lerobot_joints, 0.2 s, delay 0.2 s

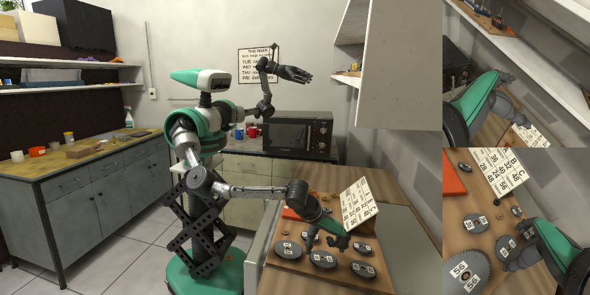R joints 54 42 -19 57 67 -74 -42, 621 -414 913, -1 0 -100, 85 53 -1, 85, tips 15 -4 125, 24 97 125, 6 97 125, -10 41 66, -21 39 60. L joints 92 50 -28 121 53 -107 120, 469 211 1399, 73 -55 -41, -59 -81 4, 96, tips 15 12 123, 21 -106 124, 4 -106 125, -13 -107 122, -28 -104 102. Torso joints 273. Base. Camera 593 -1080 1409, -39 88 -28, 92 40 -3
{"right_j1.pos": 53.7, "right_j2.pos": 41.7, "right_j3.pos": -18.8, "right_j4.pos": 56.8, "right_j5.pos": 66.7, "right_j6.pos": -73.8, "right_j7.pos": -42.3, "right_grip.pos": 89, "right_thumb_x.pos": 15.2, "right_thumb_y.pos": -3.5, "right_thumb_z.pos": 124.6, "right_index_x.pos": 24.2, "right_index_y.pos": 96.8, "right_index_z.pos": 125.1, "right_middle_x.pos": 6.2, "right_middle_y.pos": 96.5, "right_middle_z.pos": 125.3, "right_ring_x.pos": -9.8, "right_ring_y.pos": 40.6, "right_ring_z.pos": 65.8, "right_little_x.pos": -20.9, "right_little_y.pos": 39.0, "right_little_z.pos": 59.7, "left_j1.pos": 92.4, "left_j2.pos": 50.0, "left_j3.pos": -27.5, "left_j4.pos": 121.5, "left_j5.pos": 52.5, "left_j6.pos": -106.9, "left_j7.pos": 119.7, "left_grip.pos": 100, "left_thumb_x.pos": 15.0, "left_thumb_y.pos": 12.0, "left_thumb_z.pos": 123.1, "left_index_x.pos": 21.1, "left_index_y.pos": -105.7, "left_index_z.pos": 124.2, "left_middle_x.pos": 4.0, "left_middle_y.pos": -106.2, "left_middle_z.pos": 125.3, "left_ring_x.pos": -12.6, "left_ring_y.pos": -106.9, "left_ring_z.pos": 121.6, "left_little_x.pos": -28.2, "left_little_y.pos": -104.4, "left_little_z.pos": 102.2, "t1.pos": 273.2, "forward.pos": 0.0, "left.pos": 0.0, "turn_left.pos": 0.0}

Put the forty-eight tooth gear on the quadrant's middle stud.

{"right_j1.pos": 50.6, "right_j2.pos": 41.2, "right_j3.pos": -18.1, "right_j4.pos": 56.0, "right_j5.pos": 66.9, "right_j6.pos": -70.5, "right_j7.pos": -44.0, "right_grip.pos": 81, "right_thumb_x.pos": 15.2, "right_thumb_y.pos": 0.5, "right_thumb_z.pos": 124.6, "right_index_x.pos": 24.2, "right_index_y.pos": 90.8, "right_index_z.pos": 125.1, "right_middle_x.pos": 6.2, "right_middle_y.pos": 91.5, "right_middle_z.pos": 125.3, "right_ring_x.pos": -9.8, "right_ring_y.pos": 40.6, "right_ring_z.pos": 65.3, "right_little_x.pos": -21.5, "right_little_y.pos": 38.7, "right_little_z.pos": 58.9, "left_j1.pos": 92.4, "left_j2.pos": 50.0, "left_j3.pos": -27.5, "left_j4.pos": 121.5, "left_j5.pos": 52.6, "left_j6.pos": -106.9, "left_j7.pos": 119.7, "left_grip.pos": 100, "left_thumb_x.pos": 15.0, "left_thumb_y.pos": 12.0, "left_thumb_z.pos": 123.1, "left_index_x.pos": 21.1, "left_index_y.pos": -105.7, "left_index_z.pos": 124.2, "left_middle_x.pos": 4.0, "left_middle_y.pos": -106.2, "left_middle_z.pos": 125.3, "left_ring_x.pos": -12.6, "left_ring_y.pos": -106.9, "left_ring_z.pos": 121.6, "left_little_x.pos": -28.2, "left_little_y.pos": -104.4, "left_little_z.pos": 102.2, "t1.pos": 273.1, "forward.pos": 0.0, "left.pos": 0.0, "turn_left.pos": 0.0}
